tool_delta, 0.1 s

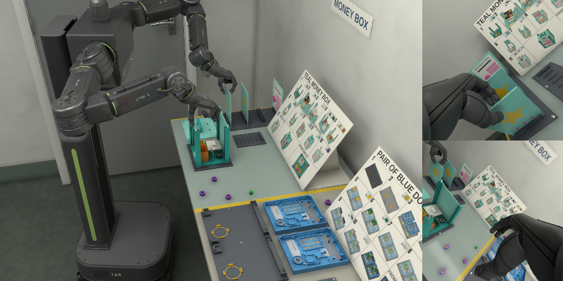R -39 779 1217, 0 100 0, 90 0 44, 61, tips 13 2 104, 20 77 105, 5 76 105, -9 34 55, -18 33 50. L 54 935 1689, 9 100 2, -97 9 -20, 19, tips 12 -24 105, 20 -55 105, 6 -55 105, -8 -34 55, -18 -33 50. Base. Camera 1092, -1 58 82, 100 2 0

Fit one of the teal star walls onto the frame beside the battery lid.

R500500500500500500499t500500501i500500500m500500500r500500499l500500500 L500500502500500500501t500500500i500500500m500500500r500500500l500500500
